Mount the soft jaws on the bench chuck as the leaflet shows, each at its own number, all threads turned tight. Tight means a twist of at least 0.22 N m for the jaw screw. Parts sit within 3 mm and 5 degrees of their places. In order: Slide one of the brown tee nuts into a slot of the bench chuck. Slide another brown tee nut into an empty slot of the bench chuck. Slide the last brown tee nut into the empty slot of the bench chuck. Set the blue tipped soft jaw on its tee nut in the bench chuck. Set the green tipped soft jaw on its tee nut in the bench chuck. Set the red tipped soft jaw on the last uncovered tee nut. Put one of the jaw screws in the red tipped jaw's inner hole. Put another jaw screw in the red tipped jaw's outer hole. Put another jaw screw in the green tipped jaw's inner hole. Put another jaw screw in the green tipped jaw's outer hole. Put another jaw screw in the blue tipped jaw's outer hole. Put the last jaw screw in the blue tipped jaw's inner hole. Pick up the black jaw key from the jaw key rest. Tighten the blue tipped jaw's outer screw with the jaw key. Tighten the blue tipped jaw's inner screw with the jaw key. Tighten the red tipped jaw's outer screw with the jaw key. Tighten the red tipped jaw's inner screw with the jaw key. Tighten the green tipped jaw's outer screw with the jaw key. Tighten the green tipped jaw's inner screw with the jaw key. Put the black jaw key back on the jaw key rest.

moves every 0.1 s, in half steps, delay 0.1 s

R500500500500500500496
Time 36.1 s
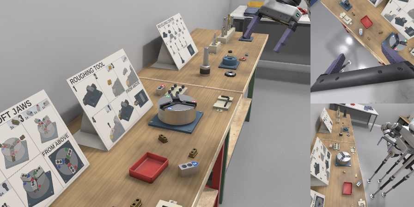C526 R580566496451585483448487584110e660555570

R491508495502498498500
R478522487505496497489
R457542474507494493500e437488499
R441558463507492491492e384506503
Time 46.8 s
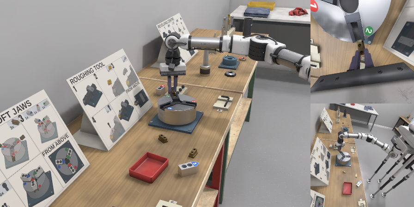C526 R520649595500600497401500489014e606590568

R501498494
hold
hold
R501498492
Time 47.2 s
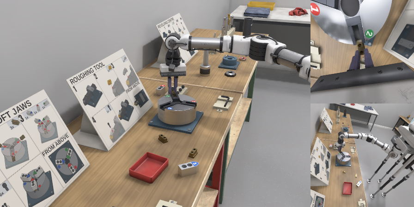C526 R521649594500600497401500489014e606590569

R503498482
R503498480
R502498484
R500498488
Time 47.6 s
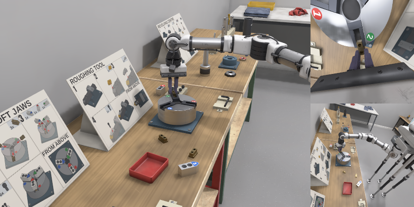C526 R521649592500600498401500489014e608590569

hold
hold
hold
R501498496498500500510
hold
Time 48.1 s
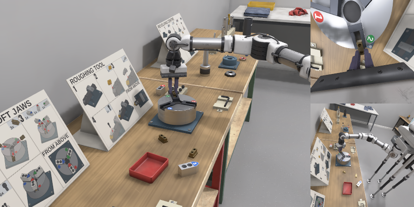C526 R521649591500600498401500489014e608590570

hold
hold
hold
hold
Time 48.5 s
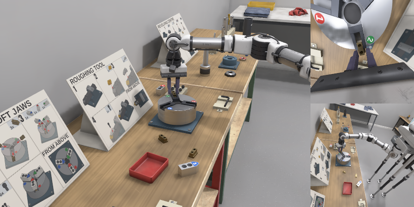C526 R521648590500600497401500489024e608590570

R499500510
R496496528
R499492534
R504492525
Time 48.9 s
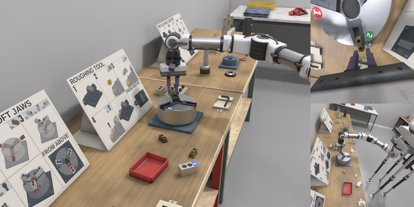C526 R521648594501600497401500489024e607590569

R512494514
R521498507
R520500499
R512500490
